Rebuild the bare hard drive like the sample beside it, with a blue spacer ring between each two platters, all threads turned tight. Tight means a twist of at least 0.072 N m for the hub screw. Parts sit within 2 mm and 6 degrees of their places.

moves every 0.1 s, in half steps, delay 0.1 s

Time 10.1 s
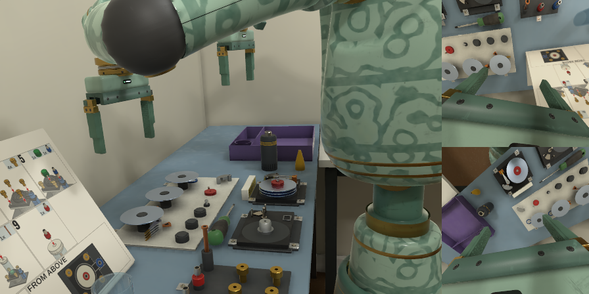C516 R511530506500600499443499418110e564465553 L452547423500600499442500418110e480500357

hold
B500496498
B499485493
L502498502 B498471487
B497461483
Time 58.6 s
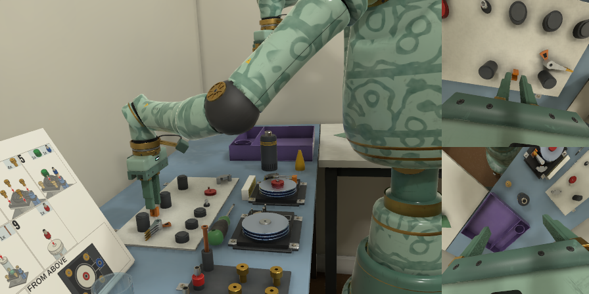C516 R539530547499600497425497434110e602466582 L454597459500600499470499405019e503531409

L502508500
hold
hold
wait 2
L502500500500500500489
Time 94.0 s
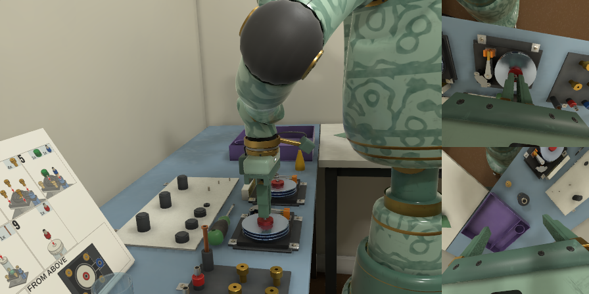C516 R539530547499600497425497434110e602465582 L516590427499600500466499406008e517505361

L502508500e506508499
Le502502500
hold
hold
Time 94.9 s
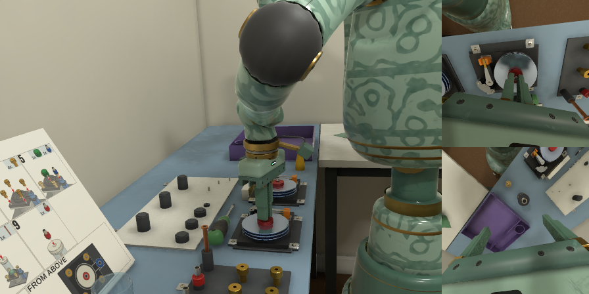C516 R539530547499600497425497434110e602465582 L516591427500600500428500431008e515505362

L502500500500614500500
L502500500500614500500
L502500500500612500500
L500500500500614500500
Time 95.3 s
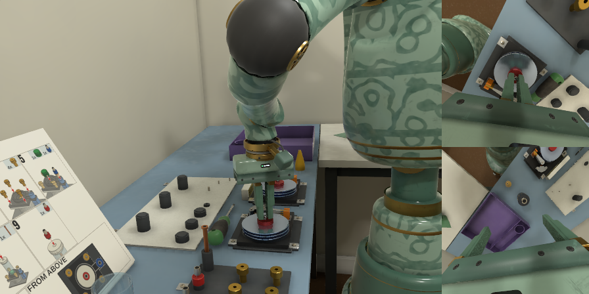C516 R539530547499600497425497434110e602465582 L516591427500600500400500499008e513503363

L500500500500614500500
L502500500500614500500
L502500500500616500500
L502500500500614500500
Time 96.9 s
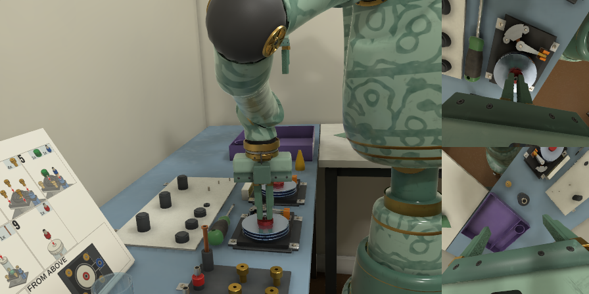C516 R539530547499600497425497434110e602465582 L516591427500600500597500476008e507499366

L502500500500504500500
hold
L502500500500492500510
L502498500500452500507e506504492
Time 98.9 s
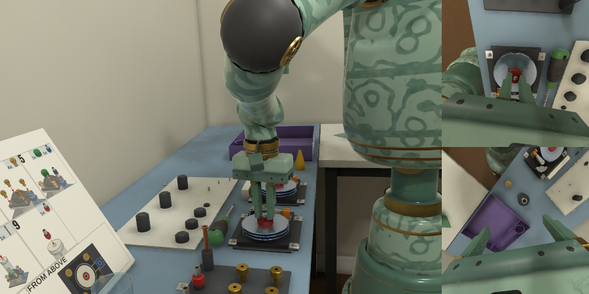C516 R539530547499600497425497434110e602465582 L516591427500600500403500525015e513503363

L500498500500386500500
L500500500500386500500
L500500500500386500500
L500498500500386500500
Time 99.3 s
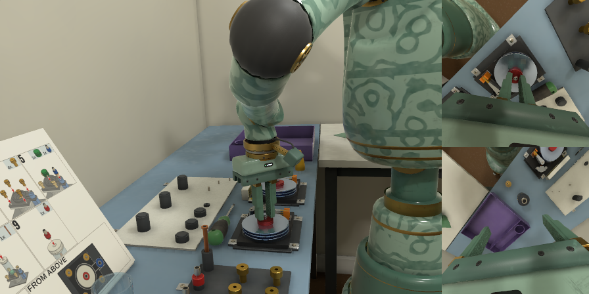C516 R539530547499600497425497434110e602466582 L516591427500600500412500452015e514504362

L500498500500386500500e521516493
L502500500500386500500
L502500500500386500500
L500500500500386500500
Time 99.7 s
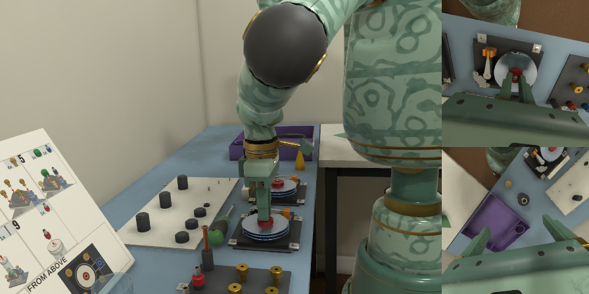C516 R539530547499600497425497434110e602465582 L517591427500600500479500402015e518507361

L500500500500386500500
L500500500500386500500
L500500500500394500500e536528496
L501500498500434500500
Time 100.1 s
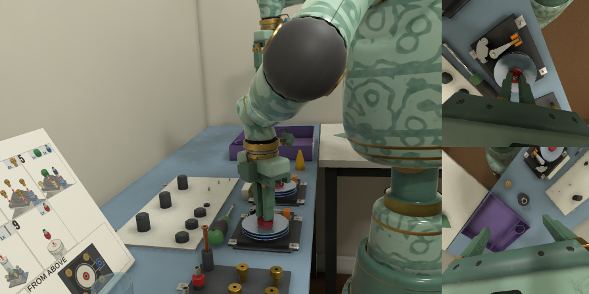C516 R539530547499600497425497434110e602465582 L516591427500600500568500426015e526513360

L502500500500476500500
hold
L500498500500500500500
hold
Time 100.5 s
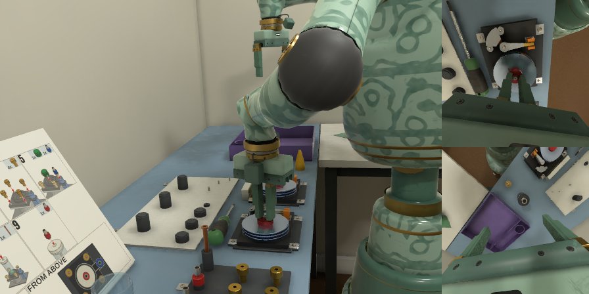C516 R539530547499600497425497434110e602465582 L517591427500600500581500441015e527514359

L500500500500500500485
hold
L502500500
hold
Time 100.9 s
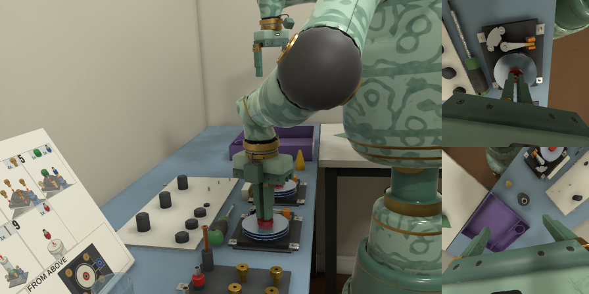C516 R539530547499600497425497434110e602465582 L516591427500600500581500442008e527513359

L502500500500508500500
L502500500500548500500
L502500500500590500500
L502500500500610500500
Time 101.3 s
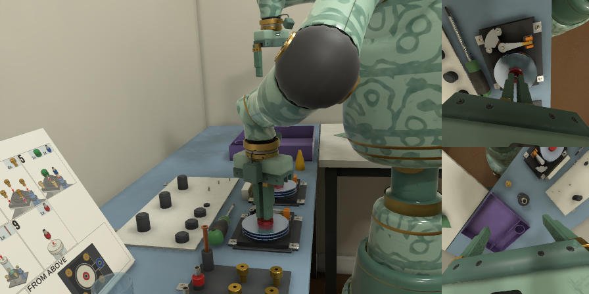C516 R539530547499600497425497434110e602465582 L516591427500600500565500424008e524511360

L502500500500614500500
L502500500498614500500
L502500500498616500500
L502500500500614498500
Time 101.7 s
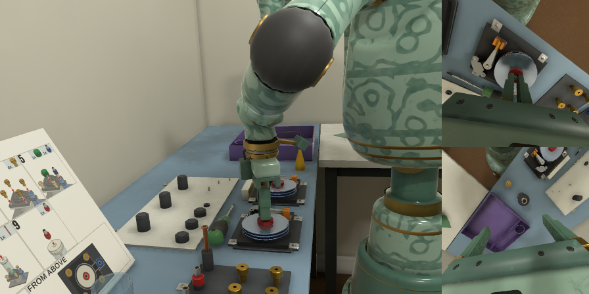C516 R539530547499600497425497434110e602465582 L516591427499600500495500400008e519507361

L501500498500614498500
L501500498500614500500
L501500498500614500500
L501500498498616500500
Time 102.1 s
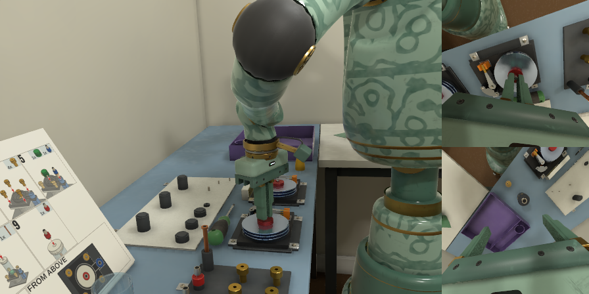C516 R539530547499600497425497434110e602465582 L516591427500600500416500446008e514503363

L501502498498616500500
L501502498500614500500
L501500498500614500500
L501500498500614500500
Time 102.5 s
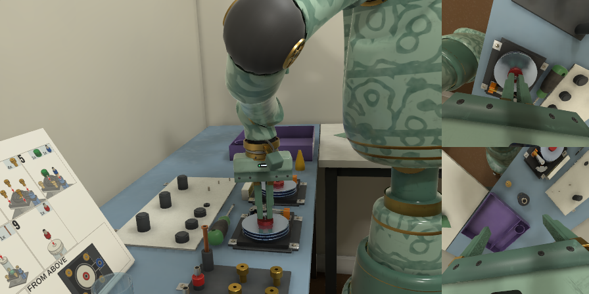C516 R539530547499600497425497434110e602465582 L516591427500600500404500529008e511501364

L501500498498614500500
L500500498499616502500
L500500498500614500500
L500500498500614500500
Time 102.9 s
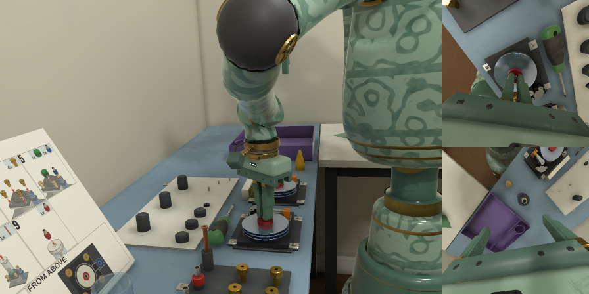C516 R539530547499600497425497434110e602465582 L517591427500600499450500587008e510501364

L500500498500614500500
L500500498500616500500
L500502498500614500500
L500500500500614500500
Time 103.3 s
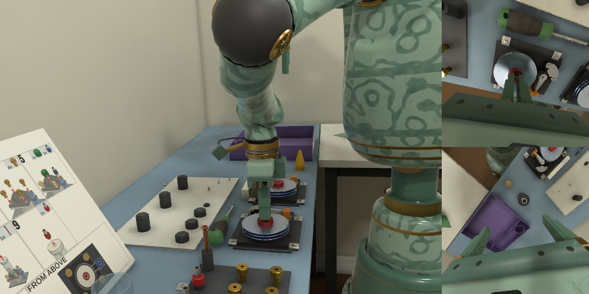C516 R539530547499600497425497434110e602465582 L517591427500600499543500590008e509499365

L500500500500614500500
L500500500500614500500
L500502500502614500500
L500502500502616500500
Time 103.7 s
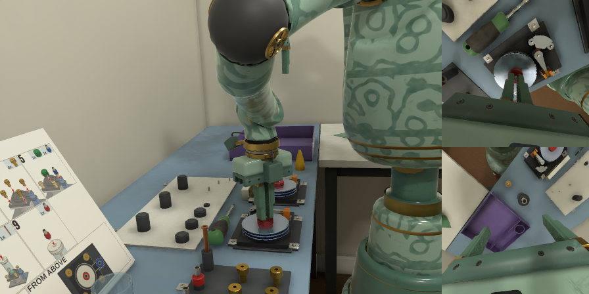C516 R539530547499600497425497434110e602465582 L516591427500600499593500537008e508499366

L500500500500606500500
L502500500500566500500
L502500500500524500500
hold
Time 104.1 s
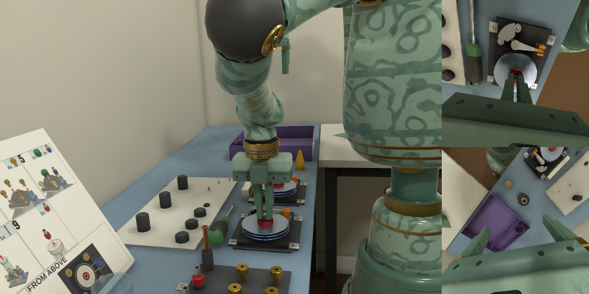C516 R539530547499600497425497434110e602465582 L516591427500600499594500467008e507498366

hold
L502500500500452500510
L502500501500404500508e508508492
L500500502500386500500
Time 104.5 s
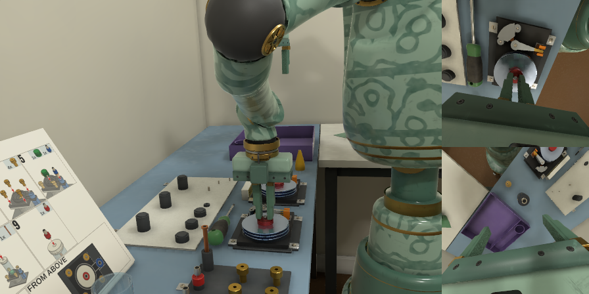C516 R539530547499600497425497434110e602466582 L517591427500600499599500489017e508499366

L500500500500386500500
L500500500500388500500
L500500500500386500500
L500500500500386500500
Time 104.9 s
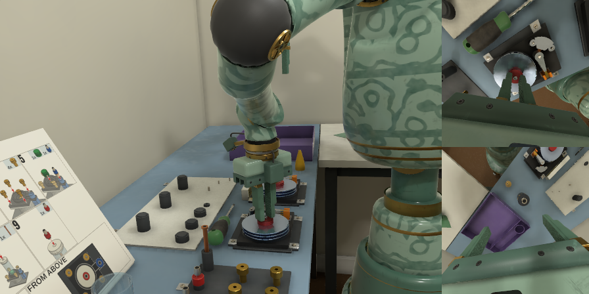C516 R539530547499600497425497434110e602466582 L516591427500600500580500560015e509500365

L500500500500386500500
L502498500500384500500
L502498500500386500500
L500500500498386500500
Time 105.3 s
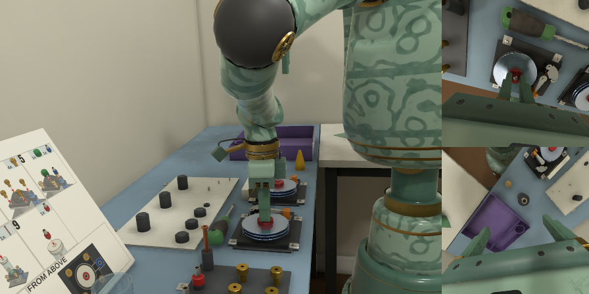C516 R539530547499600497425497434110e602466582 L517591427500600500507500600015e510500365

L500500500498386500500
L500500500500384500500
L500500500500386500500
L502500500500386500500e513508493
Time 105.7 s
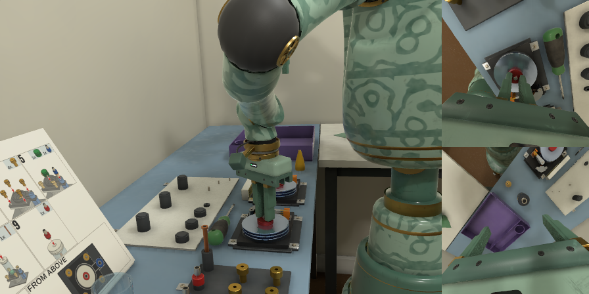C516 R539530547499600497425497434110e602466582 L516591427500600500429500570015e511502364

L502498500500388500500
L500498498500386500500
L500500500500386500500
L500500500500386500500
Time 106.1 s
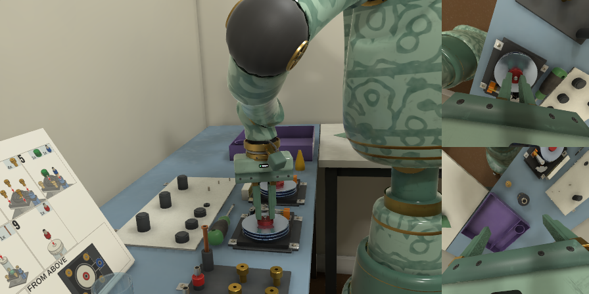C516 R539530547499600497425497434110e602465582 L517591427500600500400500492015e513503363

L500500500500386500500
L500500500500386500500e519516494
L500500500500386500500
L502500500500386500500
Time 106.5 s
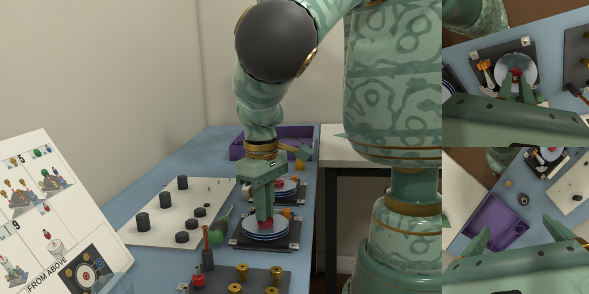C516 R539530547499600497425497434110e602465582 L516591427500600500449500414015e517506362

L502498500500386500500
L502498500500386500500
L500500500500386500500e531524493
L500500500500384500500
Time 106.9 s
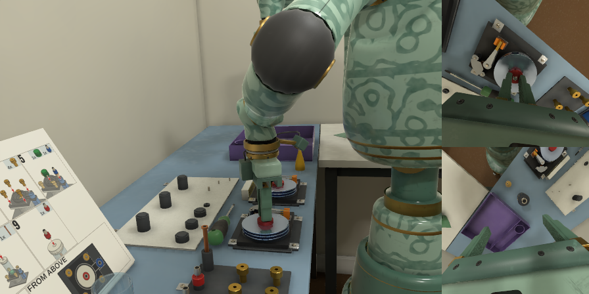C516 R539530547499600497425497434110e602465582 L517591427500600500521500402015e520509361

L501500498500394500500
L502500500500434500500
L500500500
hold
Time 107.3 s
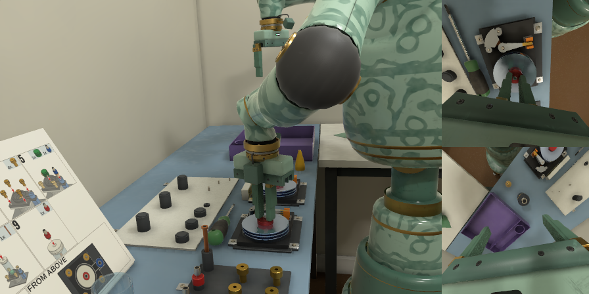C516 R539530547499600497425497434110e602465582 L517591427500600500581500441015e527513359

L500500500500500500500
hold
L502500500500500500485
hold
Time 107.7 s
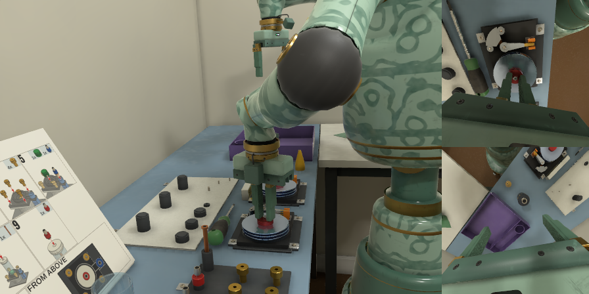C516 R539530547499600497425497434110e602465582 L517591427500600500581500442015e527513359

L502498500
hold
L502498500500508500500
L502498500500548500500
L502500500500590500500
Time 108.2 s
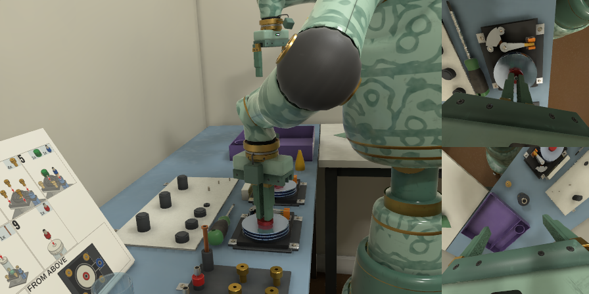C516 R539530547499600497425497434110e602465582 L516591427500600500580500440008e527513359

L502500500500612500500
L502500500500616500500
L502500500500616500500
L502498500500612500500
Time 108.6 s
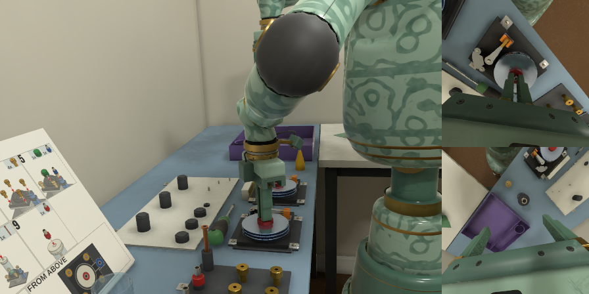C516 R539530547499600497425497434110e602465582 L516591427500600500506500400008e519507361

L502498500500614500500
L502500500498614500500
L502500500498614500500
L502498500500614500500
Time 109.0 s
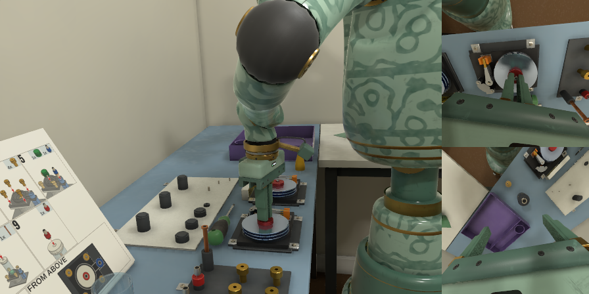C516 R539530547499600497425497434110e602465582 L516591427500600500437500423008e515505362

L502498500500616500500
L502500500500614500500
L502498500500614500500
L502498500500616500500
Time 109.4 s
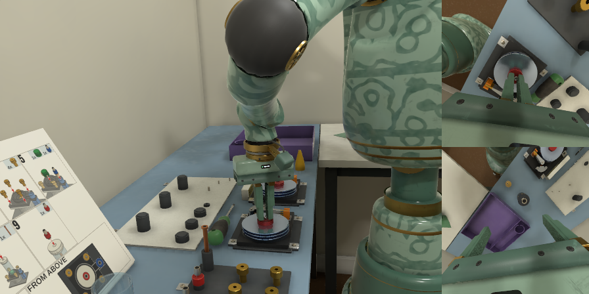C516 R539530547499600497425497434110e602465582 L516591427500600500400500508008e512502364

L502498500498614500500
L502500500498614500500
L502500500500614500500
L502498500500614500500
